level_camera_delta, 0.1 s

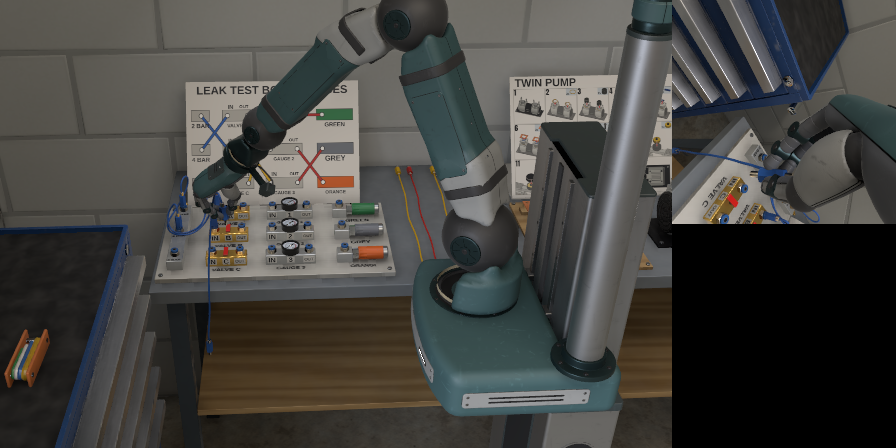R -211 780 1340, 9 89 44, -99 12 -4, 5, tips 15 36 124, 24 54 125, 7 57 125. Base. Camera 1797, 0 52 86, 100 0 0

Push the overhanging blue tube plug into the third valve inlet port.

R480526545507502506495t501512496i499496498m499492496
